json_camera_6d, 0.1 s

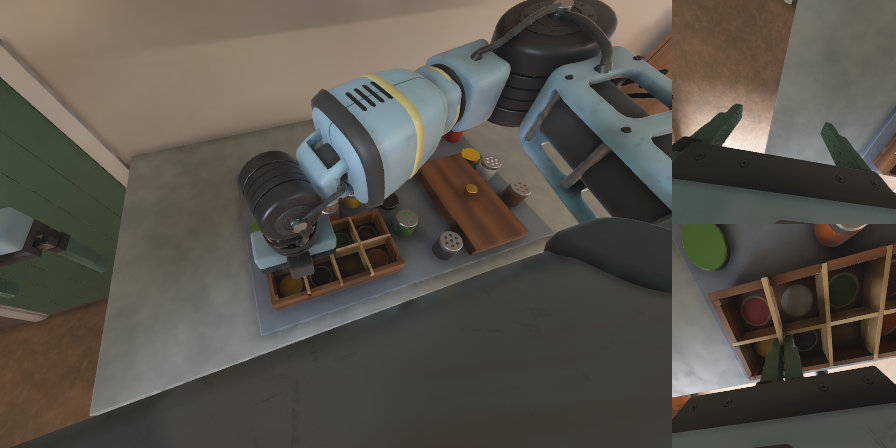R -60 79 429, -1 52 85, 95 -26 17, 4. L -422 77 357, 0 53 85, 95 -28 17, 110. Base. Head -19 58. Camera 463, 0 -53 -85
{"right": {"position": [-0.060, 0.079, 0.429], "rotation": [-0.309, -0.812, 0.495, 0.951, -0.259, 0.169], "gripper": 0.004}, "left": {"position": [-0.422, 0.077, 0.357], "rotation": [-0.324, -0.799, 0.506, 0.946, -0.276, 0.170], "gripper": 0.110}, "base": [0.000, 0.000, 0.000], "head": [-0.330, 1.015]}

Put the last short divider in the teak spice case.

{"right": {"position": [-0.062, 0.081, 0.429], "rotation": [-0.309, -0.810, 0.498, 0.951, -0.263, 0.163], "gripper": 0.000}, "left": {"position": [-0.422, 0.077, 0.357], "rotation": [-0.324, -0.799, 0.506, 0.946, -0.276, 0.170], "gripper": 0.110}, "base": [0.000, 0.000, 0.000], "head": [-0.330, 1.014]}
